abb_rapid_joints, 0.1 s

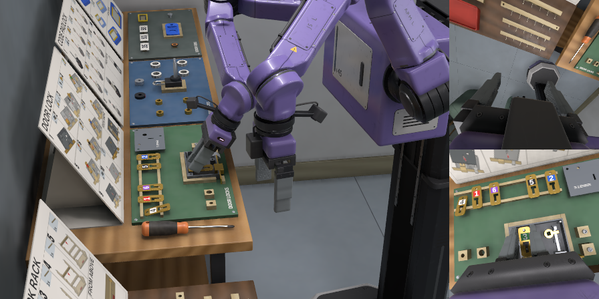R joints 97 30 65 118 -102 -90 -46, 485 -76 32, 54 -9 -84, -15 -99 1, 25. L joints 158 -15 -34 107 49 -77 -19, 446 381 243, 0 0 -100, 0 -100 0, 94. Torso joints 749. Base. Camera 818 1435 993, -22 -83 -51, -96 27 -1
T_ROB_R: MoveAbsJ [96.8,29.7,64.8,118.2,-102.5,-90.1,-45.6], vmax, fine, tool0;
T_ROB_R: g_MoveTo 24.7;
T_ROB_L: MoveAbsJ [157.9,-15.3,-33.9,106.6,48.6,-76.6,-19.2], vmax, fine, tool0;
T_ROB_L: g_MoveTo 94.0;
Set_torso [749.3];
Set_base [0.0,0.0,0.0];

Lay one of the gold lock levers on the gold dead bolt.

T_ROB_R: MoveAbsJ [96.4,29.4,64.3,117.9,-103.2,-89.7,-45.4], vmax, fine, tool0;
T_ROB_R: g_MoveTo 0.4;
